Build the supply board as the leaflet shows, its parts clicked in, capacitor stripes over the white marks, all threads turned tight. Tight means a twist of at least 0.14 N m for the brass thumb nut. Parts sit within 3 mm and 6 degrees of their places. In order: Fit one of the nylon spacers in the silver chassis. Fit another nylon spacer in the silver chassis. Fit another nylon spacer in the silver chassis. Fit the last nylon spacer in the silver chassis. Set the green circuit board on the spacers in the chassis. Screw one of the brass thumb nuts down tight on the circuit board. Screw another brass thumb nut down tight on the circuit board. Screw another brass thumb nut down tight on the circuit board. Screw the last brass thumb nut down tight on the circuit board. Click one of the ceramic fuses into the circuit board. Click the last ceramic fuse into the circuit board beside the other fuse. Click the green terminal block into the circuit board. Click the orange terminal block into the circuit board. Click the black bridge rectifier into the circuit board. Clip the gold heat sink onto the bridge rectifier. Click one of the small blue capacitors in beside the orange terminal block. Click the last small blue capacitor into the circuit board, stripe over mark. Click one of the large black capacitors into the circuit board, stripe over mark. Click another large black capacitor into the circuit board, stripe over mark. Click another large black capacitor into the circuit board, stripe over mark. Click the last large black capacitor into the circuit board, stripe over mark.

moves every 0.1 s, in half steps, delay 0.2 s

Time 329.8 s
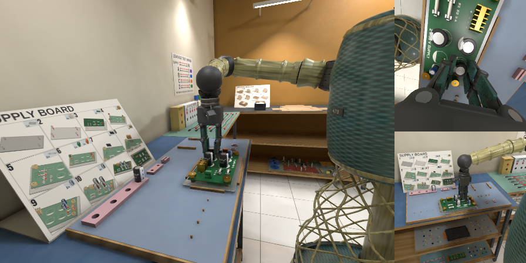C514 R508552406500600500405500531027e537476522

R499502497500500500510
R499502497500500500506
hold
hold
hold
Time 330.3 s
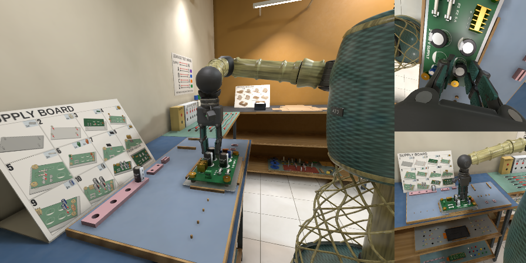C514 R508553406500600500405500531033e537476521

hold
R500482500e502496501
R495464497500500500509e503486499
R470458484e493484481
R439464469e481488460
R412476456e473492441
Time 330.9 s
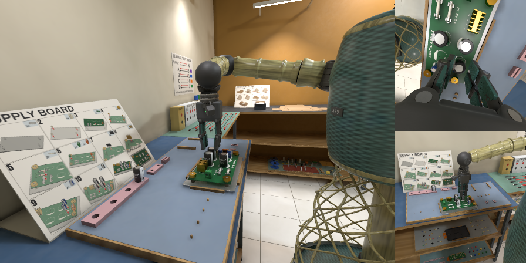C514 R505546405499600499405500531033e537473520

R398482449e468498427
R391488446e465508419
R391496444e467510416
R390504443e468516409
R391508446e471516407
